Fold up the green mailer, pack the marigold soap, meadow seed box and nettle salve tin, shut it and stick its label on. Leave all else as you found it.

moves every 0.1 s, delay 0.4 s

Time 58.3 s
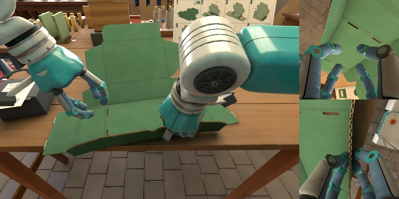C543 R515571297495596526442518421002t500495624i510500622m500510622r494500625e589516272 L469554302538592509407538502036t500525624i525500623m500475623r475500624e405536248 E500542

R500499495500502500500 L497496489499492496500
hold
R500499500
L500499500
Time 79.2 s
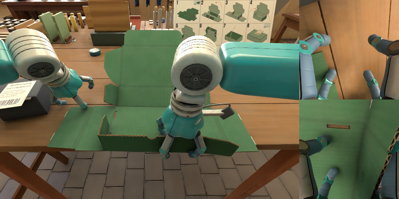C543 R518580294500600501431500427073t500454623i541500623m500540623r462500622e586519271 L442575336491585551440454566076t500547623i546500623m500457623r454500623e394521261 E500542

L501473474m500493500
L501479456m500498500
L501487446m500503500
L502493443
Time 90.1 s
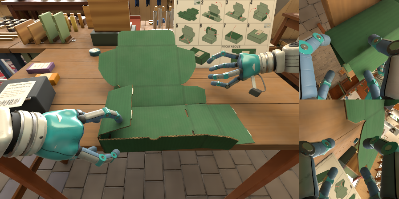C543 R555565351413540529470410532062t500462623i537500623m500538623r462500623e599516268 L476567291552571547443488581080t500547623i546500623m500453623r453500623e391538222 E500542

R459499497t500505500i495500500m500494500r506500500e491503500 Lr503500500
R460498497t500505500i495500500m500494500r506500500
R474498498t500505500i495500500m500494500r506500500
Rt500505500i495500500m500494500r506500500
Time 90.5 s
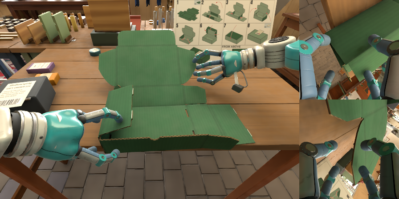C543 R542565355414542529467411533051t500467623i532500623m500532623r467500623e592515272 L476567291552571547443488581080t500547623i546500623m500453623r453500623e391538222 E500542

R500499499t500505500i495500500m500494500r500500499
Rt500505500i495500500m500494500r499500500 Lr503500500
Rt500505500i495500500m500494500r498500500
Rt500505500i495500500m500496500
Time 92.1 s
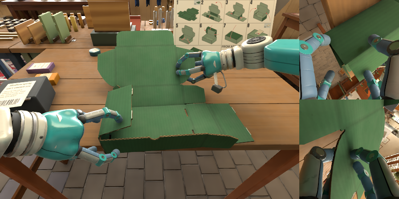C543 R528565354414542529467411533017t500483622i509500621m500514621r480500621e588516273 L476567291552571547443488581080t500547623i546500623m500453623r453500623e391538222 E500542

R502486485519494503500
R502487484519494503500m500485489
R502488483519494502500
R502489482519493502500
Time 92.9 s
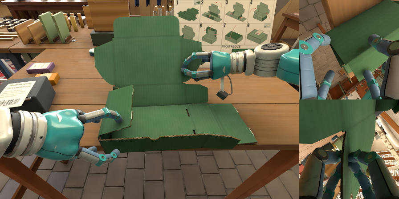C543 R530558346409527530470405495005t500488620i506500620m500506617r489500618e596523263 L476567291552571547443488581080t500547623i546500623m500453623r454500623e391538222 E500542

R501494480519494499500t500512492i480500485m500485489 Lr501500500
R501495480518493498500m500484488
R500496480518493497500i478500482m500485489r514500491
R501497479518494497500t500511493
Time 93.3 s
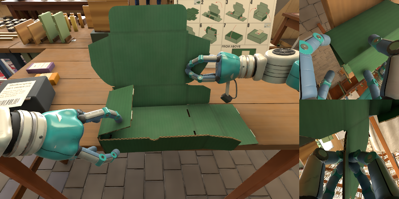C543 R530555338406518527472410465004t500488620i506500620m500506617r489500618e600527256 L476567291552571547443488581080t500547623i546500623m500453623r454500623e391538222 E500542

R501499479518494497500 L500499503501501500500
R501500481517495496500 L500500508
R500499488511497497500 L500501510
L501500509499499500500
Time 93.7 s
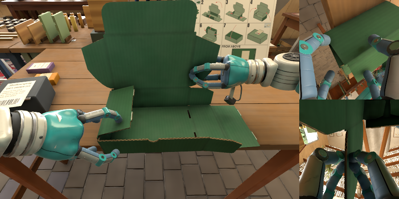C543 R531553329404515522474425439004t500489620i505500620m500507617r489500617e602530250 L476567291552572547443488581080t500547623i546500623m500453623r454500623e391538222 E500542

Rt501510494i477500481 L502499507497496501500
Rt501510494r514499491 L503499506494493501500r500500501
Rt501510494r514499491 L503499506491494501500
Rt501510494r514499491 L502499506490497501500
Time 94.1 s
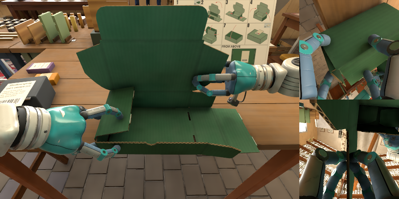C543 R531553323403515520475439424004t500489619i505500620m500506617r489500617e604532244 L476567295552571547443487582080t500547623i546500623m500453623r454500623e391538224 E500542

Rt501510494i477500480r514499491 L502498504493498500500r501500500
R499499499r514499491 L501498502497499500500
Rt501509495r514499492 Lm500502500
Rt501509495i476500480r514499492 L501499500m500503500
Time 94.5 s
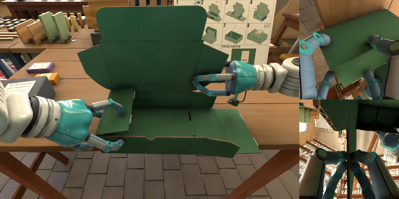C543 R531553323403515519475439425004t500489619i505500620m500506617r489500617e604532244 L477567297548576543438495578081t500547623i547500623m500453623r453500624e395539228 E500542

Rt501509495r513499492 Lr502500499
Ri476500479r513499491 L500500499500500500500
Rt501509495r513499492 L499502498499501500500i498500500m500504500
Rt501509495r513499492 L500504498497501501500
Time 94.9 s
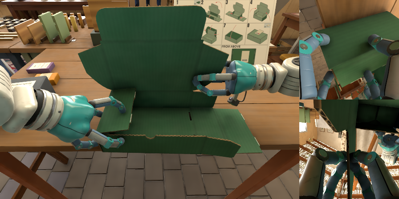C543 R531553323403515520475439425004t500489620i505500620m500506617r489500617e604532244 L477567298547578540437498578082t500547623i548500623m500452623r453500623e396539231 E500542

Rt501509495i476499478r513499492 L500505499494500502500r503500500
Rt501509495r513499492 L500505500493499503500
Rt501509495i475499478r513499492 L500505501493499503500
R499499500t501508495i475499477r513499492 L499505500492500503500i499500501m500503501r504500501
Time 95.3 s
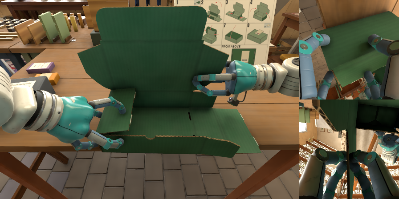C543 R531553323403515519475439425004t500489620i505500620m500506617r490500617e604532244 L477568297548579539438499579081t500547623i547500623m500452623r452500623e395538231 E500542

R499499501t501508495i475499477r513499492 L498505500491500503500e506499509
R499499502t501508495i475499477r513499492 L498505499491500502500
R500499502t501508495r513499492 L499504498492500501500i501500500m500503500r504500501
Rt501508495i474499476r513499492
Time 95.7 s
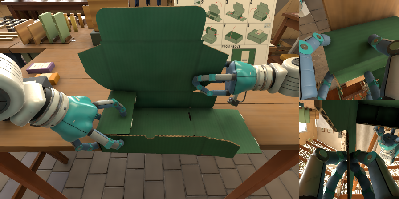C543 R531553323403515520475439425004t500489620i505500620m500506617r490500617e604532244 L477570297545584531438504578080t500547623i546500623m500453623r452500622e397538235 E500542

Rt501508496i474499476r513499492 L499501499m500500499r505500500
R500498500t501508496i474499476r513498492 Lm500499500r505500500
Rt501507496i474499475r513498492 Lm500499500
Rt501507496i474499475r513498492 Lm500499500r506500500
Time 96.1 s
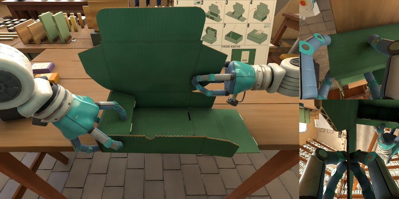C543 R531554323403515519475439425004t500489620i505500620m500506617r490500617e604532245 L476572297543587522438511578078t500547623i546500624m500455624r452500623e398537238 E500542

Rt501507496i474499475r513498492 Lm500499500
Rt501504498i485499489m500492495r507499496
Rt500501500i499500500m500499500r501500500
Rt500499500i501500500m500501500r499500500
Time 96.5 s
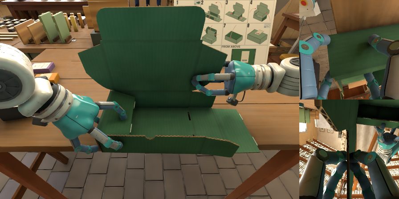C543 R531553324403515519475439425004t500489620i505500620m500506617r489500617e604532245 L476572297543587522438512578079t500547623i547500624m500454623r452500623e398537238 E500542

Rt500497500i502500500m500503500r498500500
Rt500496500i503500499m500504500r496500500 Lr505500500
Rt500491501i513500501m500510502r489500502
Rt500482502i528500501m500521504r475500504
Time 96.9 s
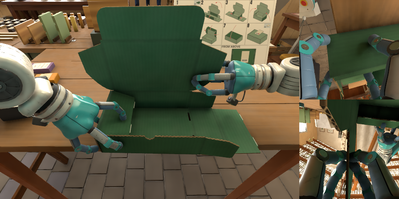C543 R531553324403515519475439425005t500488621i507500621m500507618r489500618e604532245 L476572297543588522438512578079t500547623i547500624m500454623r453500623e398537238 E500542

Rt500475502i532500502m500529505r462500503
Rt500477502i527500502m500528504r458500500
Rt500485501r468500498
Rm500510500r492500500 Lr504500500
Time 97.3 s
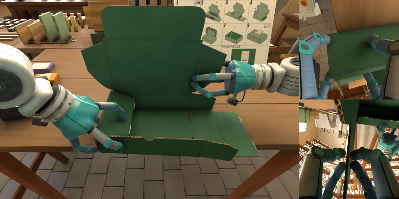C543 R531553324403515520475439425020t500481621i515500621m500514619r481500619e604532245 L476572297543588521438512578080t500547623i547500624m500453623r454500623e398537238 E500542

Rm500505500r507500502
R500499500r514500502
R500499502
R500498503r507500501
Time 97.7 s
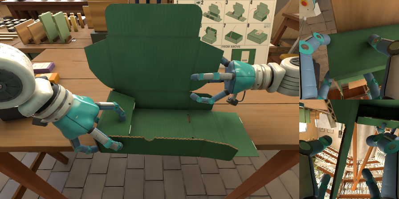C543 R531553324403515519475439425074t500455624i545500623m500543623r438500621e604532245 L476572297543588521438512578080t500547623i547500624m500453623r454500623e398537239 E500542

R500498503r504500500 Lr503500500
R510498502e505496502
R527497501e513494499
R540497500e517493496
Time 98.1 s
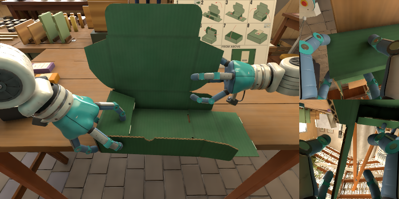C543 R531554324403515519475439425079t500454624i546500623m500546623r450500623e603532245 L476572297543588521438512578080t500547623i547500624m500453623r454500623e398537239 E500542

R543497499e517493495
R543497499e516492496
R543497499e515491497
R533496486499499497500
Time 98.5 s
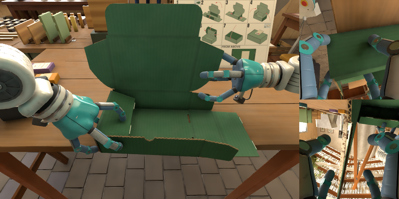C543 R539553325403515520475439425079t500454624i546500623m500546623r453500623e606530246 L476572297543588521438512578080t500547623i547500624m500453623r454500623e398537238 E500542

R514495464497498490500 Lr503500500
R499494448496498485500 Lr502500500
R494493443496497485500e536480461
R484497456496497480500
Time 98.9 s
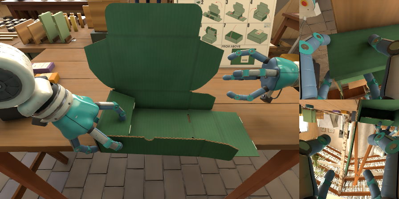C543 R557552324403516520475439425079t500454624i546500623m500546623r453500623e613527244 L476572297543588521438512578080t500547623i547500624m500453623r454500623e398537238 E500542

R468502478496497472500
R454506495496498466500
R449508502497499464500e480485564 L500500500499500500500r503500500
R449510505498499464500e458497569
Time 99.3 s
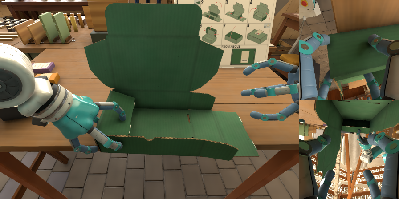C543 R557551303409538515464441427079t500454624i546500623m500546623r453500623e627521229 L476572297543588521438512578080t500547623i547500624m500453623r453500623e398537239 E500542

R449513506498500463500
R452520508499501465500
R457530508500502468500
R467536505500502474500 L499498500495501501500
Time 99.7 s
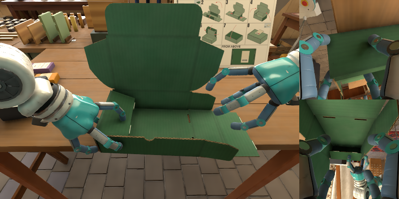C543 R538555300437578509442461429079t500454624i546500623m500547623r453500623e628511245 L476572297543588521438512578080t500547623i547500624m500453623r454500623e398537239 E500542

R479537502500502482500 L497495501487504501500
R490534501500501490500 L496493503482507502500
R497528500 L496493503480508502500
R499518499 L497492503479507502500
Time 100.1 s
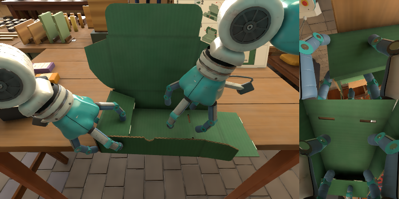C543 R519567304482598507429492430079t500454624i546500623m500547623r453500623e600512271 L476572296543588520438513578080t500547623i547500624m500453623r453500623e399537239 E500542

R500510499 L497492503479506503500
Ri501500502 L498493508483504503500
L500496514490502502500
Ri501500503 L501498517499498501500
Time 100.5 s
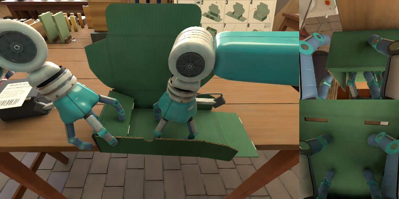C543 R516579305495600507428501431079t500454624i546500622m500547623r453500623e584516274 L475570297542591492445532577080t500547623i547500624m500453623r453500623e400533249 E500542

Rt500499499 L502501518507494499500r500500499
L503503519514491498500
Ri502500504 L504504519517489499500r499500500e497509487
L504503515514491499500e499509488
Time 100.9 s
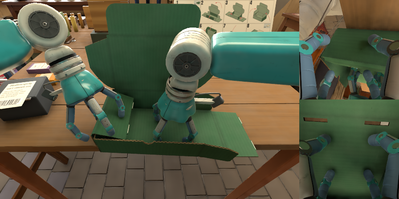C543 R515580305497600505428501431079t500454624i546500621m500547623r453500623e583516275 L474567300538588472448546572080t500547623i547500624m500453623r455500623e406528260 E500542

Lr499500501
L501499502502499500500
hold
Ri502500503
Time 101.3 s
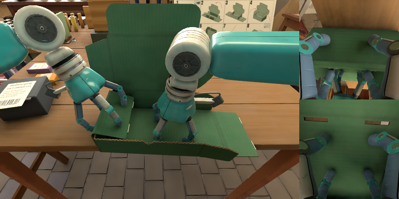C543 R515580305497600505428501431080t500453623i547500622m500547623r453500623e583515275 L476569309542590495439533573080t500547623i547500624m500453623r454500622e406530258 E500542

L500500500
L500502500500501503500t500492500i492500500m500508500r509500500
Ri502500503 L499506500500502506500t500497500i496500500m500504500r505500500
L499508500500503509500t500488498i483500497m500518497r519500497
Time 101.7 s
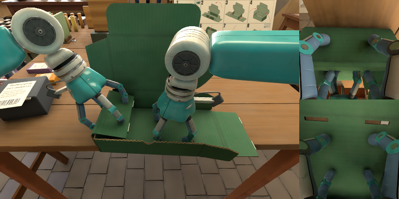C543 R515579305497600505428502431080t500453623i547500622m500547623r453500623e583515275 L476569310543590499438530573080t500547623i547500624m500453623r453500623e405531257 E500542

L499508500500502510500t500490498i483500497m500518497r519500497
Ri502500503 L499506500500500509500t500497499i494500499m500508499r508500499
L500505501500500509500t500503500i502500500m500499500r499500500
L500505501500500509500i502500500m500498500r498500500
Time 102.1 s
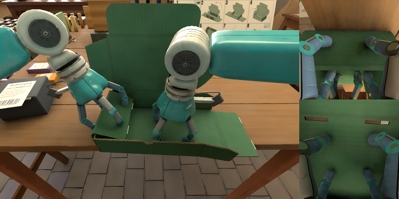C543 R515579305497600505428502431080t500453623i547500623m500547623r453500623e583515275 L476570310538593499438526574072t500542623i543500624m500456623r456500623e406530258 E500542

L499505501500500509500t500499501i502500501m500498501r498500501
L499503500500500507500r499500502
L499501500500500504500m500499502
Lm500500501
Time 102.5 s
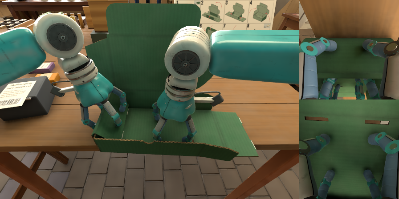C542 R515579305497600505428502431080t500453623i547500623m500547623r453500623e583515275 L476573310524597499436517575059t500538622i535500622m500465622r465500622e409529261 E500542

Lm500501501
Lr502500500
R502499498 Lm500502500
R502479498
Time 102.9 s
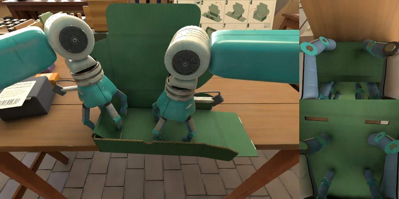C543 R515579305497600505428502431080t500453623i547500623m500547623r453500623e583515275 L475574310517599499435512575060t500536623i536500623m500463623r462500623e411528263 E500542

R501460495i504500501 Lr502500500
R500450489502501501500i499500498
R501462475501501498500 Lm500502499r502500500
R502483458500502496500
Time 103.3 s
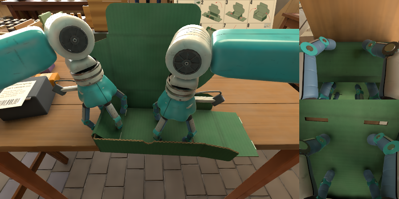C543 R516578304497600505428501431080t500453623i547500625m500547623r453500623e583515275 L475574310517599499435512575059t500536623i536500623m500463624r463500624e411527263 E500542

R502508459499503496500
R501530478i500500499
R500539496 Li499500500r502500499
R500535506497500500500
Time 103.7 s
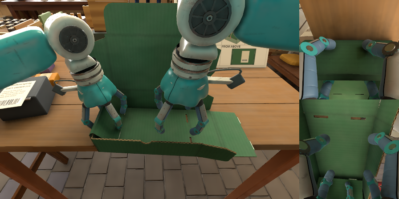C543 R516561297498600507427503432080t500453623i547500624m500547623r453500623e587510277 L475574310517599499435512575059t500536623i537500623m500464623r463500624e411527263 E500542

R500527507 Lr502500499
R500522504
R501514502498500500500
R501506500494500500500
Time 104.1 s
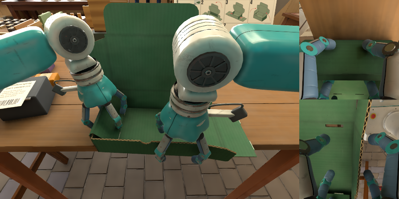C543 R516574289501600506425505434080t500453623i547500623m500547623r453500623e587516273 L475574310517599499435512575058t500536623i537500623m500464623r464500623e411527263 E500542

R502504500490500500500t500500501r498500501 Lr502500500
R502504500488500500500r498500502 Lt500499500i498500500
R502504500489500500500 Lr502500500
Rt500501501r497500502
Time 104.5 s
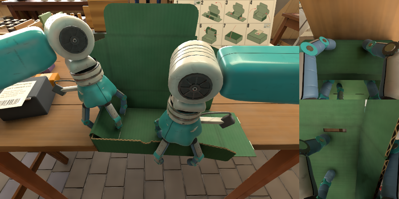C542 R516581292500600503425502434080t500453622i547500623m500547623r455500622e585518272 L475574310517599499435512575058t500536623i536500623m500464623r464500623e411528263 E500542

hold
hold
R502507499495500500500r496500502 Lt500489497i485500496m500514496r515500496
R502507499493500500500 L499500500500500501500t500479493i471500489m500529489r529500489
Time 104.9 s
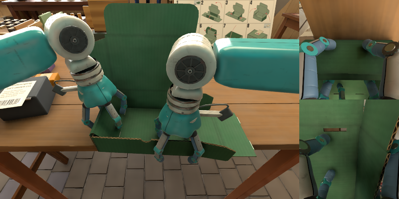C543 R516579292499600491425494434080t500453623i547500623m500547623r455500623e584517273 L475574310517599499435512575058t500536623i536500623m500464623r464500623e411528263 E500542

R502507499493500499500r495500501 L499501501500500504500t500472488i462500481m500536482r537500482
R502507499493500499500i499500501 L501501501501500507500t500478490m500524488r525500488
Rr494500501 L505500501501501508500t500484493i474501487m501511497r511501496
R502508498496499500500 L504501501501500508500t500492498i482500493m500505500r505500500
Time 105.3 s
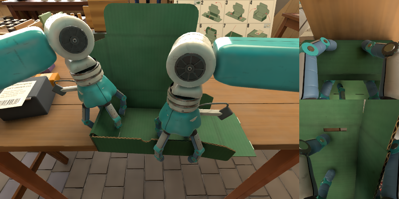C542 R516579292499599490425492434080t500453623i547500623m500547623r455500623e584517273 L475574310516599499435512575048t500533622i532500622m500471621r470500622e411528263 E500542

L503502501500500508500t500496500i489500497m500498503r498500503
Rr493500501 L503504501500500508500t500499501i494500499m500494504r494500504
Lt500501501i498500500m500492504r492500504
Ri500500499 Lt500504501i502500501m500492503r492500503
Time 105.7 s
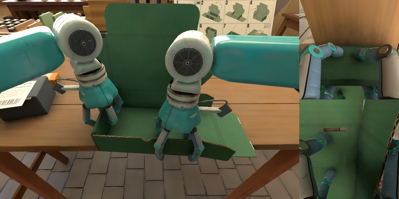C542 R516579292499599486425490435080t500453623i547500624m500547623r455500623e583517274 L473575310505600500434504575017t500520619i521500620m500490615r489500615e413526265 E500542

Lt500504501i503500501m500492503r492500503
Rr492500501 L502500500t500504501i504500501m500493502r493500502
Lt500500501i500501500m500497501r497500501
L499498500500501494500t500492497i487500495m500511495r511500495
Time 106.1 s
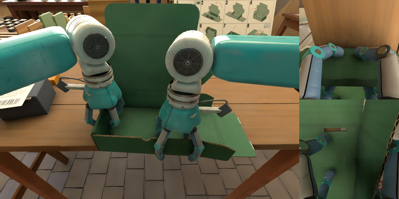C542 R516579292499599486425490434080t500453623i546500624m500547623r455500623e583517274 L473576310496600500433498575024t500521621i521500621m500484619r483500619e416525267 E500542

Rr491500501 L497497501500501489500t500482492i474500487m500524487r524500487
Rt500500501 L497496502499500487500t500479488i469500481m500528482r528500482
L499495502499500488500t500485492i475500484m500519488r519500488
L499495502500500490500t500488493
